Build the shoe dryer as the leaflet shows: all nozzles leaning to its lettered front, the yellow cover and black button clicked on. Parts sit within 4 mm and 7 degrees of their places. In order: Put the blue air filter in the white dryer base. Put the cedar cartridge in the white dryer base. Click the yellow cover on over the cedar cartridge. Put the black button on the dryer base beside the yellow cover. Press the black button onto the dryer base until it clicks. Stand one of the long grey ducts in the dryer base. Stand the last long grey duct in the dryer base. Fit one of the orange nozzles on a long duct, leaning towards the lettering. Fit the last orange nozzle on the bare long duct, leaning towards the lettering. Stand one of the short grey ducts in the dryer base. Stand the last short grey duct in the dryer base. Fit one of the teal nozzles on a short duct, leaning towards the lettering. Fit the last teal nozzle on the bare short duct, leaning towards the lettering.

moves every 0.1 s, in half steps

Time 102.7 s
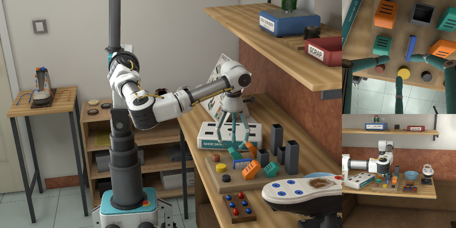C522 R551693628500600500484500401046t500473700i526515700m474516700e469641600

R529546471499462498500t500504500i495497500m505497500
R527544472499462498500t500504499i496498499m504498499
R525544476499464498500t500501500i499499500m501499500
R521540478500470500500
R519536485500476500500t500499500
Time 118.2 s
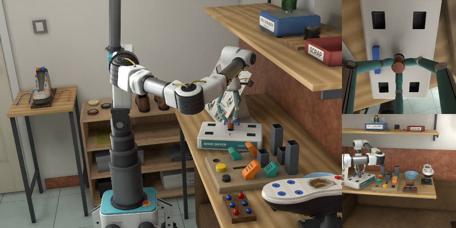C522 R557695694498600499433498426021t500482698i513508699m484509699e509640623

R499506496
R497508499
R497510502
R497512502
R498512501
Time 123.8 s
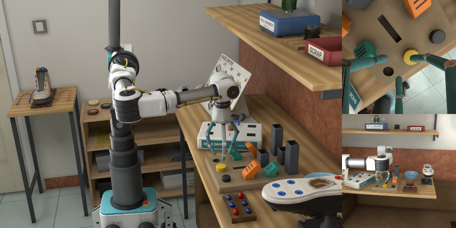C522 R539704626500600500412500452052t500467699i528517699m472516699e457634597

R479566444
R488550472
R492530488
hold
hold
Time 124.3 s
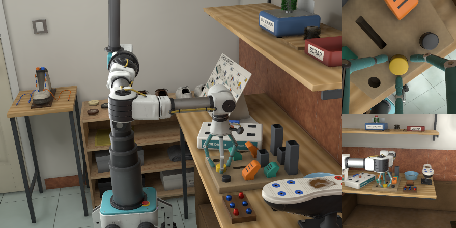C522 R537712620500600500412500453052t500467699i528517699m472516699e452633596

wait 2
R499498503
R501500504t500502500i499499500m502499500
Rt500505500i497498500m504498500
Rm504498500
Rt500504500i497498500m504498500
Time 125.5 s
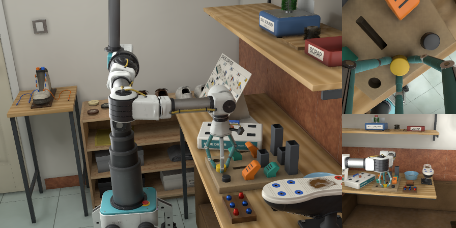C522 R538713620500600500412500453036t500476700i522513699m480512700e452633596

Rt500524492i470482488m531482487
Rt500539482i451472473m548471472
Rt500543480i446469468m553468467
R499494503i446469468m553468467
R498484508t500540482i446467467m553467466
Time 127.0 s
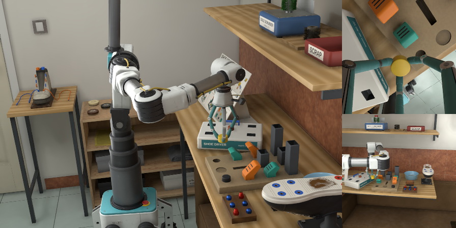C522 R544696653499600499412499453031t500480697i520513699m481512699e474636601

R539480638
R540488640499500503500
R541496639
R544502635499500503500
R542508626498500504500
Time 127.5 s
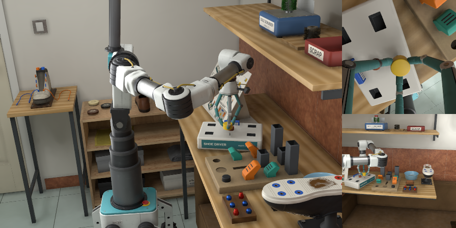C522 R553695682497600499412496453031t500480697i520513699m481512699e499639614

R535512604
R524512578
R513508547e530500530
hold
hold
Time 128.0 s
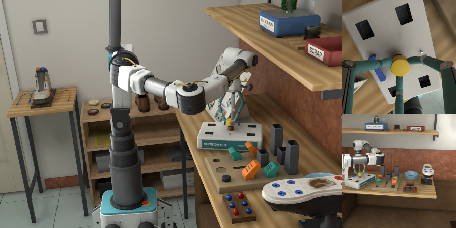C522 R557697695495600497412495453031t500480697i520513699m481512699e511641625

R499498503500500500500
R498498501
hold
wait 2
Rt500538484m554468465
R497498499
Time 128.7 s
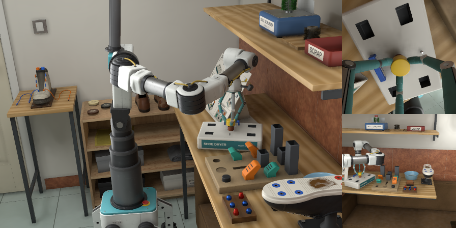C522 R557697695495600498412494453031t500480697i520513699m481512699e511640625

hold
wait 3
R498498504i445469466
R499502506
R500506507501500502500
R499510506
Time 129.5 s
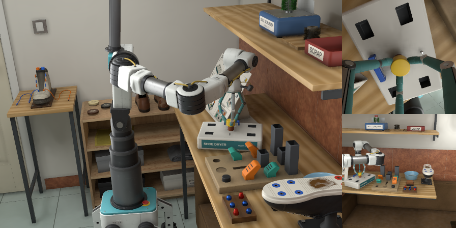C522 R557698695495600498412494453031t500480697i520513699m482512699e511641625

R498512504
R497512502
R497514502
R497514502
R498514501
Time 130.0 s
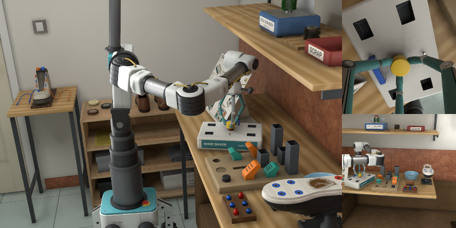C522 R557701695494600498412494453031t500480697i520513699m482512699e510642625

R498514501
R498514501
R499514503
R498512504
R498514504t500537485
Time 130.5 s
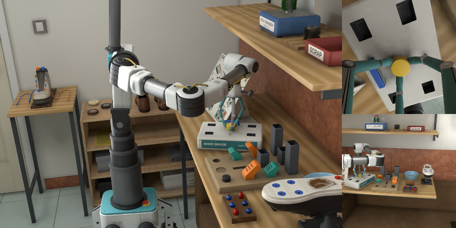C522 R557703695494600498412494453031t500480697i520514698m481512699e510643625

R497518502
R498522501
R498526501
R498530501t500541482i448468470m552468468
R498534501
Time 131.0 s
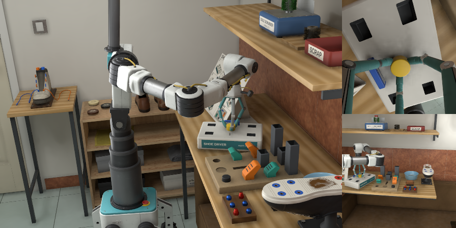C522 R557704695495600498412495453031t500480697i520513698m482512698e510644625

R497538502
R501500502500500500500
R498498501
hold
hold
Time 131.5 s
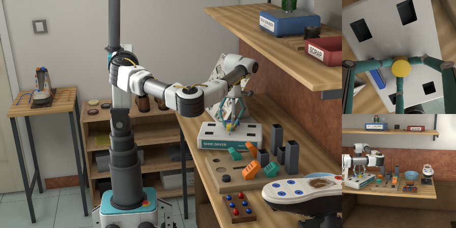C522 R557704695495600498412495453031t500481697i520514698m481513699e510644625

hold
hold
R497502502498500501500
R497496502
R497492502
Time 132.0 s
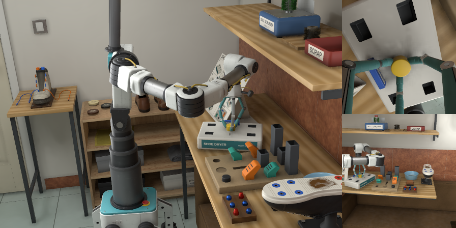C522 R557704695495600498412494453031t500481697i521514698m482513699e510643625

R497490502
hold
hold
R497494502t500531488i459475480m542475479
R497496502t500511497i485491495m515491495
R497498502t500499500i501500500m499500500
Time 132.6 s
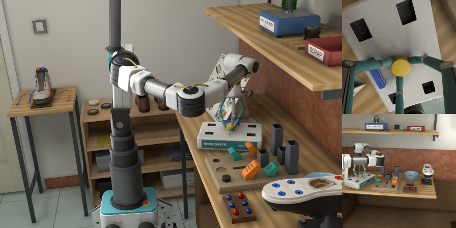C522 R557703695494600498412494453032t500480697i521514699m481513699e510643625

Rt500499500i501501500m499500500
Rt500499500i501501500m499501500
R498494501t500499500i501501500m499501500
R497478499t500494500i504502500m494503500
R495458496t500491501i505502500m493503500
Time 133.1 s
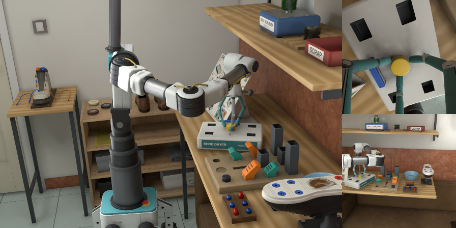C522 R557702695494600498412494453044t500474697i526516699m476516700e510643625

R489444481500502500500i503501500
R485440460499506498500t500499502i498498500m501498500
R479450427501512497500t500507499i489493498m512492497
R475462396501516497500t500500501i499499500m501498500
R473474371501516497500t500506499i493495498m508495498
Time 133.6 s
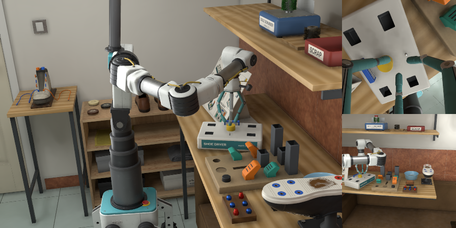C522 R554693683496600499409495459040t500472699i522513698m478512699e504639619

R472484357499516498500t500498501i504502501m495503501
R472494352499516498500
R473500351499516498500
R475506350499514498500
R475510350499514498500
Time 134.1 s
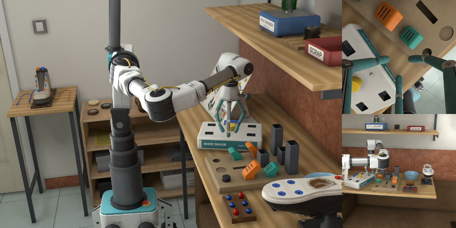C522 R550692654497600499405497469045t500471699i525514699m475514699e483637605

R477514349499512498500
R477518349499514498500
R475522350499514498500
R475528353499514498500
R474536355498514497500
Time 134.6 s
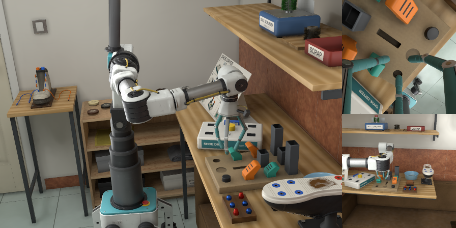C522 R546696627497600500403497477045t500471699i525514699m475514699e464635598

R472546359499514496500
R472554374499514496500
R473562393499512496500
R479560427499510496500
R486554459
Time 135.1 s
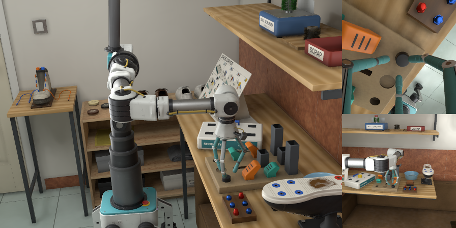C522 R541707603499600500401499485045t500471699i525514699m475514699e452633596

R490536482
R495518496
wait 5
R499496503
hold
hold
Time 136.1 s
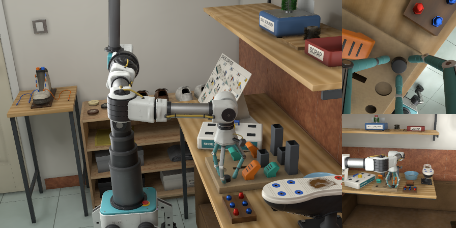C522 R540712601500600500401500487045t500471699i525514699m475514699e451632596

R499498503
R501498504t500502500i498499500m502499500
Rt500505500i496498500m504498500
hold
Rt500505500i497498500m503498500
Rt500505500i497498500m503498500
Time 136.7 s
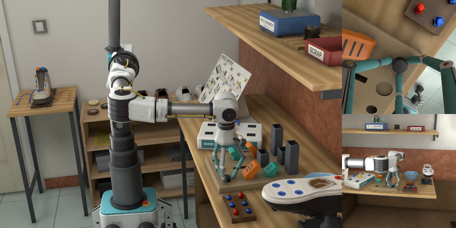C522 R541712601500600500401500487034t500478699i520512699m479512699e451633596

Rt500505500i497498500m503498500
Rt500505500i497498500m503498500
Rt500499500i501500500m499500500
Rt500516495i480488493m520489493
Rt500532486i460477480m540477480
R497496502t500544478i447470467m553469467
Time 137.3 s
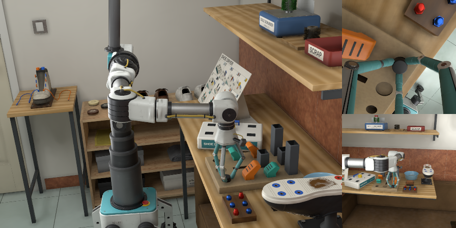C522 R541712601500600500401500487025t500483698i517510699m482511699e451633596

R497486507501500502500t500542479
R497476517t500539481i447469467m553467467
R502464542499500503500i447469466m552467466
R504458570499500503500
R510452600499500506500
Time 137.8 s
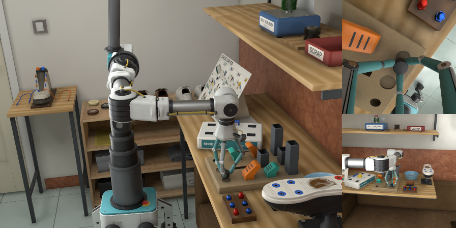C522 R541708606499600500401499486024t500485697i517510699m483512699e453633596

R515448621
R518448633501500504500e567510510
R523450640501500504500
R524456641t500538482i446471466m552466466
R526462645
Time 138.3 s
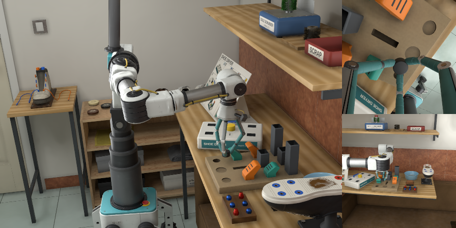C522 R545699630496600500401496487024t500485697i517511699m483512699e465635598

R526470645
R527476646m553468467
R527484646501500502500
R527492646i449469467m554469466
R524500646e600512555
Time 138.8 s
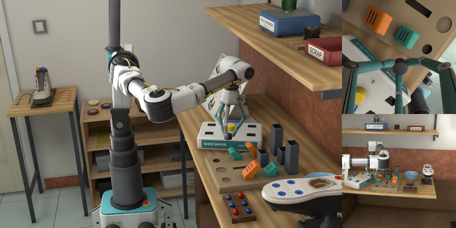C522 R550695659495600500401495486024t500485697i515512698m481511699e484638606

R521508638498500501500
R517514614
R510516585
R505512550
Rt500537483i448469467m554470467
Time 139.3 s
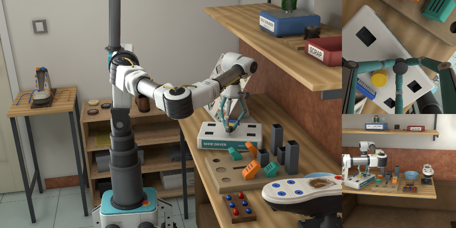C522 R554698679495600499401494486024t500485697i516512698m482511699e499640615

hold
R498498504
Rm554469465
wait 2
R500500500501500502500
R502504499
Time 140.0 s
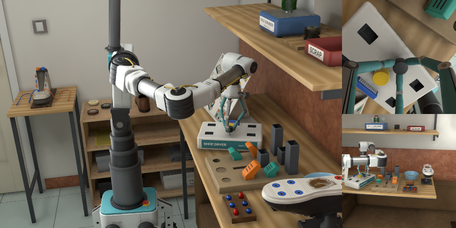C522 R554698680495600499401495486024t500485697i516511698m482511699e500640615

R502510499
R498512501501500502500
R497514502
R497514502
R498514501i447470466
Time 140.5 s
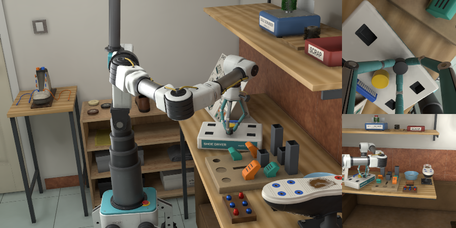C522 R554701680493600500401493486024t500485697i516511698m482511699e500642615

R499514503
R499516503
R497512502
R497512502
R497518502
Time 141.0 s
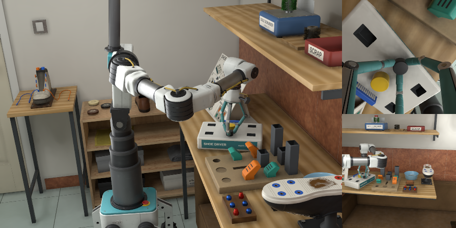C522 R555703680494600500401494487024t500485697i516511698m482511698e499642615

R497522502
R498526501t500536484i447471467
R498530501t500540480i449469468m552468468
R498534501
R497530502t500538482i449476470
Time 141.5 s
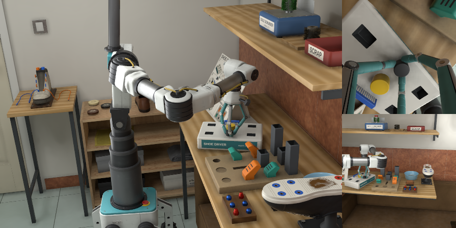C522 R555705680494600501401494486021t500488695i518501696m486516698e499643616

R494530499t500536483i448482472
R494532492i448487474m537458472
R493536486t500532485i462496482
R494534485
R501500497500500500500
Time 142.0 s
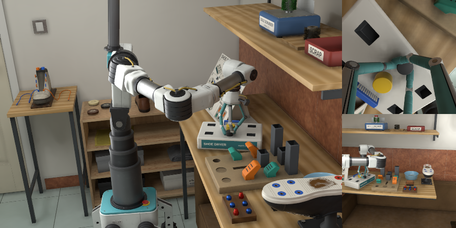C522 R555706682495600501401495486020t500492693i506485689m505525694e499644616

hold
hold
Rm527456475
hold
hold
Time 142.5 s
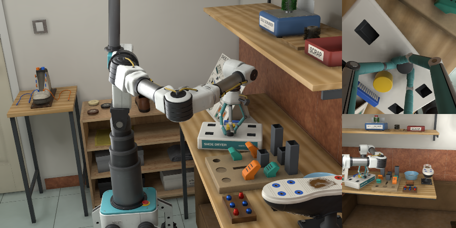C522 R555706683495600502401495486021t500492694i506484688m508524693e499644615

Ri462498483
Rt500531486i464496484m527459476
Rt500508497i488503496m506481495
R503496486t500478509i518505507m471516518
Rt500471513i525508511m469526521
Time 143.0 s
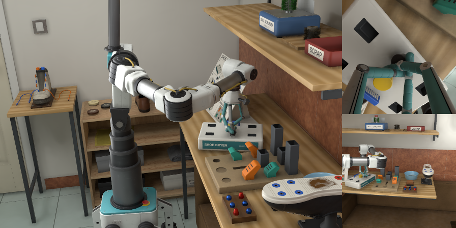C522 R555705682495600501401495487041t500518682i485477679m535501675e499643615

R500502500t500476510m477517512
R495496496t500486505i512510507m491505503
R490482492499500498500t500489503i511511507m495503501
R488470486497500495500t500482505i519520511m483498504
R485460486497500492500t500487506i512526511m481490505
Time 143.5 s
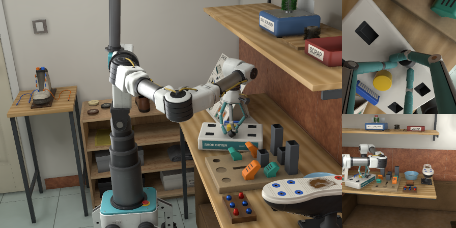C522 R555703680496600501401496486028t500486695i513483689m500525695e499643615

R487464487497500492500t500495504i499525510m488482504
R491474494t500500502i497515505m494488502
R496486498t500504501i496505502m500494501
Rt500504500i496499500m503497500
R498498501t500505500i496498500
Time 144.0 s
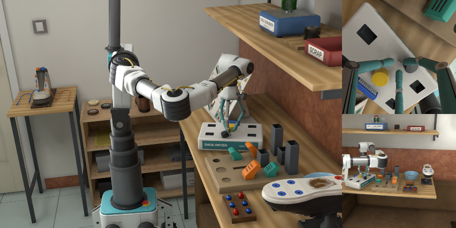C522 R554699679499600500401499486019t500483700i513508699m487508699e497641613

R497502502t500505500i496498500m504498500
R497504502t500505500i496498500m503498500
Rt500505500i496498500m503498500
Rt500505500i496498500m503498500
Rt500505500i496498500m503498500
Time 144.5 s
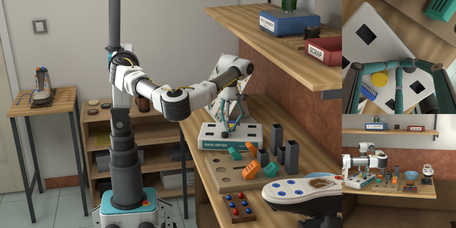C522 R554700679499600500401499486006t500490700i507504699m492505699e497641613

Rt500505500i496498500m503498500
Rt500505500i496498500m504498500
Rm504498500
Rt500505498i495496498m505497498
Rt500507497i492495497m507496497
R499500503
R498506501t500506498
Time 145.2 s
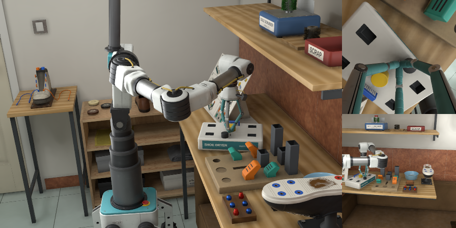C522 R554700679499600500401499486000t500495700i505504700m495504700e496641613

R498510501i493495497
R498514501
R497516502
R498518504
R497518502
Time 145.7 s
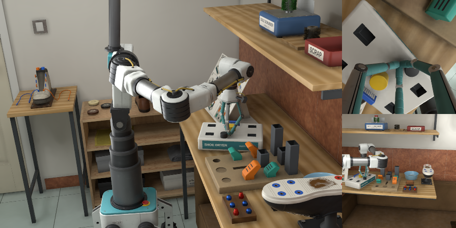C522 R554703679500600500401500486000t500496700i505504700m495504700e496642613

R498520501t500509497i489493495m510494496
R498524501
R497528499
R497534499
R496538498
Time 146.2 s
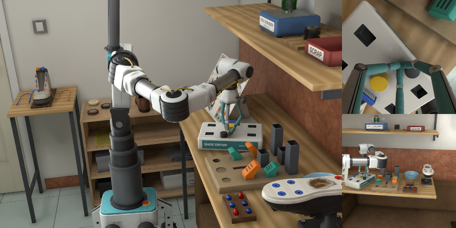C522 R554703679501600500401501486000t500498698i504505700m495505700e496642613

R496540498
R495542496
hold
R494544492
hold
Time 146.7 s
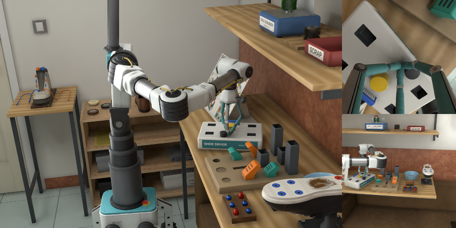C522 R554703680501600501401501486000t500499697i503507700m495506700e496643613

R495546489
hold
hold
hold
hold
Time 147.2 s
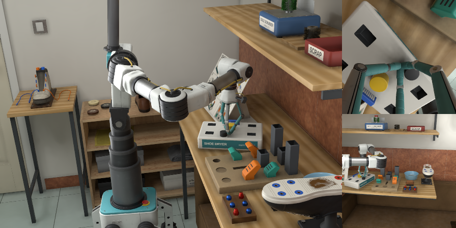C522 R555703681501600501401502486000t500499697i503507699m494506700e496643613

R498508494
R495510489t500504500i493492497m508494497
R495494489496502505500t500502499i498498499m503498499
R497470495498500504500t500501498i500501500m499500500
R494456502497496502500t500496499i504502500m496502500
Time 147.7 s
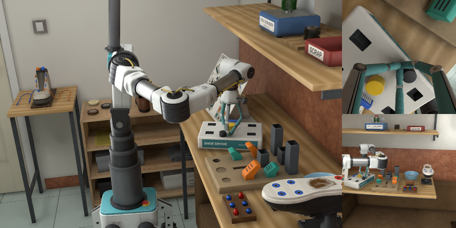C522 R554702678498600500401498486000t500497697i505507700m494506700e496643613

R495454506497488502500t500488501i509503499m492504500
R486464505498474501500t500483502i513504499m488505499
R481472504500458500500t500481502i515506500m486507500
R476480500501444502500t500486501i512505500m488506500
R472484498501432502500
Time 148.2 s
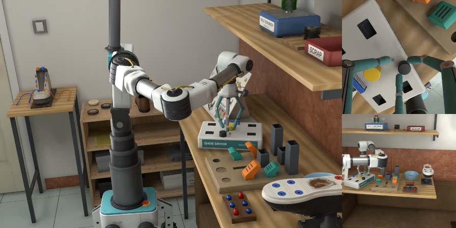C522 R551696679498600499407498464042t500473699i523514699m476514700e497641613

R471490496501430502500i503501500m497501500
R472496498501432502500
R474500498501444502500
R481500501500458500500
R488500501500474500500
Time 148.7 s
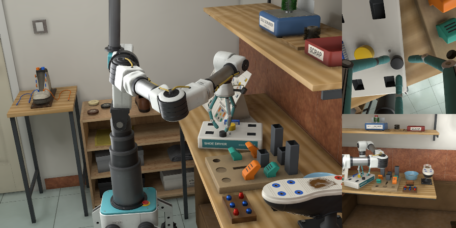C522 R547696678498600498427497432045t500471699i525514699m475514700e494640611

hold
hold
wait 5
R497500502
hold
hold
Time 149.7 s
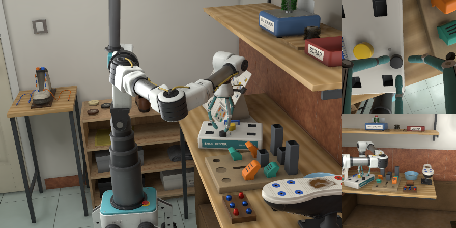C522 R546696678498600498431497428045t500471699i525514699m475514700e494640611

R496512508503500498500
R495524513504500495500
R495536513
R495538511
R497530507
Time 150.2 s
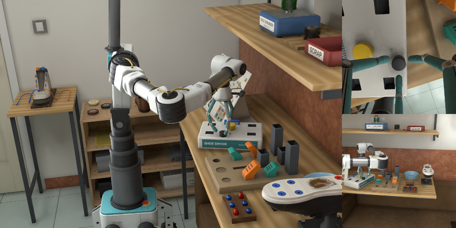C522 R546701679500600500430500428045t500471699i525514699m475514700e492642610

hold
hold
hold
hold
Rt500503500i498499500m503499500
Rt500505500i496498500m505498500
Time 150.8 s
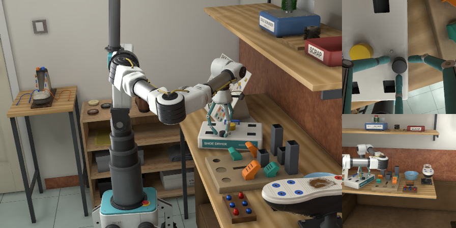C522 R546703680500600500430500428041t500473699i523514699m476514700e492643610

Ri496498500m504498500
Rt500505500i496498500m504497500
Rt500505500i496498500m504497500
Rt500505500i496498500m504497500
Rt500501500i496497500m504498500
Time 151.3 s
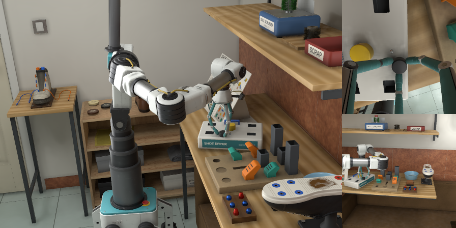C522 R546703680500600500430500428029t500480700i519511700m482511700e492643610

Rt500504498i495496498m506497498
Rt500512496i486491495m515491494
Rt500519493i477487490m523487490
R498496501t500519493i476487490m523486490
R498484501500502500500t500518494
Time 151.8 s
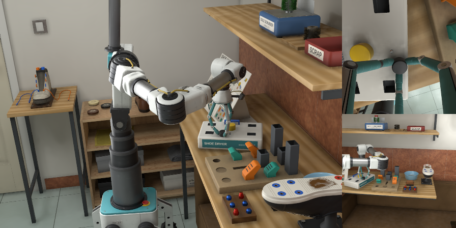C522 R546703680500600500430500428025t500482698i517511699m483510699e492643610

R501474502500504500500i477486491
R509470506500516500500t500516495e508488504
R520476508498528501500m523486490e521490513
R532484512498544504500
R541490513498552504500
